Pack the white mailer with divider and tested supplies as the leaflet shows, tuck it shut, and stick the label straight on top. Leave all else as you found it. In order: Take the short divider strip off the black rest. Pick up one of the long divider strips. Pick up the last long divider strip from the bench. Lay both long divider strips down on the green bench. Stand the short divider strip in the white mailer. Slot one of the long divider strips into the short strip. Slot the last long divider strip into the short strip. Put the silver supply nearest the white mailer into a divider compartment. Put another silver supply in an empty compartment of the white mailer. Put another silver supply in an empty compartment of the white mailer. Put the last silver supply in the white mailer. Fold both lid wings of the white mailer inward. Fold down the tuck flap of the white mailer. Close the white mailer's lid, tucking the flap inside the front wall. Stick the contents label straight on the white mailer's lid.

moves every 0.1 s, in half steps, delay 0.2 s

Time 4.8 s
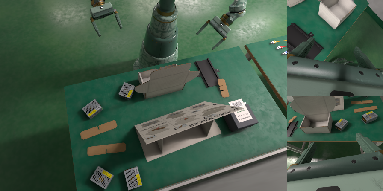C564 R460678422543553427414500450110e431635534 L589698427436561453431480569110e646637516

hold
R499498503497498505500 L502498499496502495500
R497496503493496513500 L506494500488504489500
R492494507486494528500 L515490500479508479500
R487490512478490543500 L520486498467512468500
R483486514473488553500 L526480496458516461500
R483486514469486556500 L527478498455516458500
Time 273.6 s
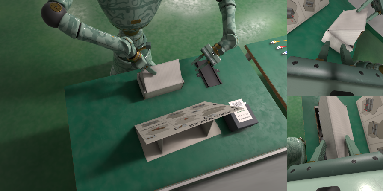C564 R514703380565575494530466411052e416627390 L574706387427552455438480576030e609661482

R498512507486500494505 L574506454474492439500
R498506507491502497500e489522504 L573502452474492439500
R496502508 L574502454475492441500
R497502509497500499497 L574502454475492441500
R496504514 L574500454475492441500
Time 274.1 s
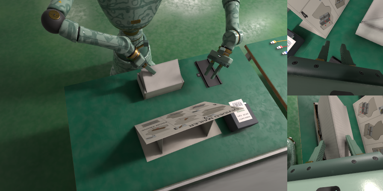C564 R513705382569571484527454416058e411635391 L596707373471570435439539569030e611655480

R495508516 L574496454473492441500
R495514516 L572496456473492441500
R495520516 L569498459476492443500
R493530519 L563496461477492446500
R491538519 L547494469481494460500
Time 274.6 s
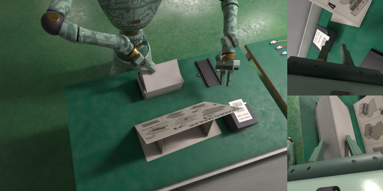C564 R513706384569570482527452417058e410638392 L614706361507559420466577553030e610656476

R492546521 L531496480487494473500e467556494
R492554521 L520500491e473548500
R492562521511500507493 L511506501499496496500e489524504
R501500497500500500500 L499502498500500500500
R500496500
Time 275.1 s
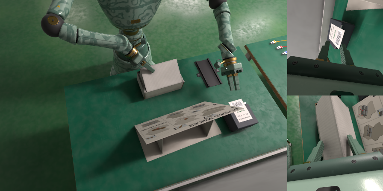C564 R512708385572566479525447419070e407644393 L623705356525544414488590542030e602668474

hold
hold
hold
hold
R502498499503500501500
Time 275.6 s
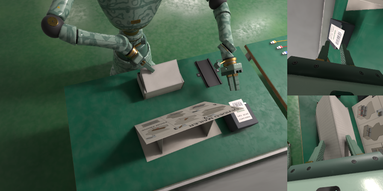C564 R512707385572566480525448419058e407644393 L623705356524544414487590543030e603667474

R501496497505500503500
R503492497510500505500
R503488495514500506500
R504486492514498506500
R501486491514500504500e523448493
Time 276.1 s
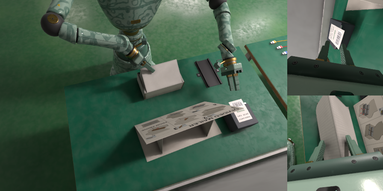C564 R513706385570569484526454415057e408641392 L623705356524544414487590543030e603667474

R502486493509500503500e515458495
R502490493505500503500
R501496496503500501500
hold
hold
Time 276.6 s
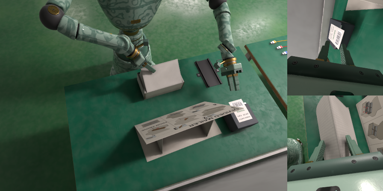C564 R513703383568573491528463411057e413630391 L623705356524545414487590543030e602667474

R501500496
R501502496501500502500
R501506491501500504500
R503508489501500504495
R505508488
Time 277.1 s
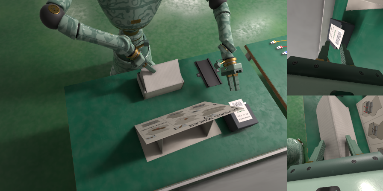C564 R513703383568573492528464411057e413629390 L623705356524544414487590543030e602667474

R504506486499500503500
R501510491497500503500
R501512496494500500500
R500512500491500497500
R498514501489500497497
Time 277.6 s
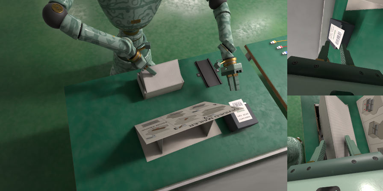C564 R514705381566575492529464411053e417628390 L623705356524544414487590543030e602667474

R499512503489500497508
R499512503491500497510e490526503 L500500500
R499508503493500498500e492516502
R500504500495500497490e494512502
hold
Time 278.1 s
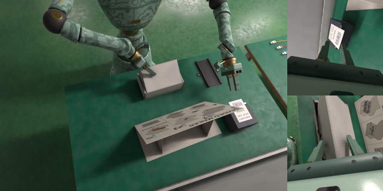C564 R514708381568572485529455415062e413635391 L623705355524544414487590543030e602667474

hold
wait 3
R499500504
R498500507500500500504
R499498509
R497496509
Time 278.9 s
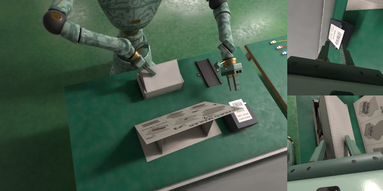C564 R514708381569571484528453416054e413637391 L623705355524545414487590543030e602667474

R497496509
R497498509
R497502509
R495506512
R496512514
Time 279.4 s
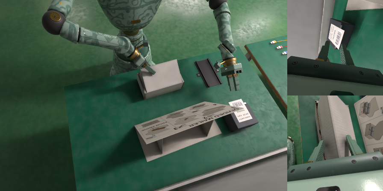C564 R513707383569571483528453416059e411637391 L623705355524545414487590543030e602667474

R496516514
R495520516
R495524516
R496526514
R495524512
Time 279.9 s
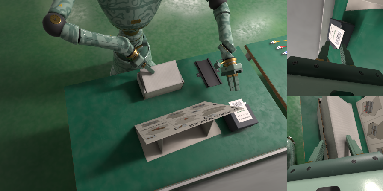C564 R512711385569571483528453416059e410641392 L623705355524545414487590543030e602667474

R497522509
R497520505
R499518503
R499514503
R499510503
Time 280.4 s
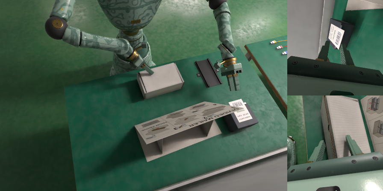C564 R512717388569571484528453416058e410647393 L623705355524545414487590543030e602667474

hold
R500502500
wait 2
R500502500
R500504500
hold
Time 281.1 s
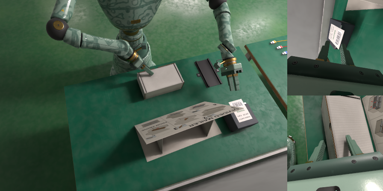C564 R512719388569571484528453416058e410648394 L623705356524544414487590543030e602667474

R500504500
hold
hold
R500506500
hold
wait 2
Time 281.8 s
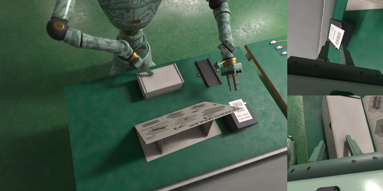C564 R512719388569570483528453417058e410649394 L623705356524544414487590543030e602667474

R496498501 L496500489493502498500e474536498
R492486502 L505512488486500494500e444572497
R488470502 L516534491476494491500e424582491
R484458503 L521544487469492489500e421564475
R487464506 L514544479472494490500
